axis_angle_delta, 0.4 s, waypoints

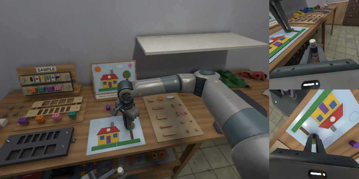R 524 -58 828, 0 0 -100, 82 57 0, 15. L 320 2 775, 42 -80 -42, -88 -47 0, 27. Base. Head -12 39. Camera 139 -17 1406, 76 -16 -63, -21 -98 0

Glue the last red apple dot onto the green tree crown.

right position: 0.0 0.1 -0.9; gripper: 0.9
left position: 0.0 0.0 0.0; rotation: 0.98 -0.21 0.04 0.1; gripper: 0.0
base: 0.0 0.0 0.0
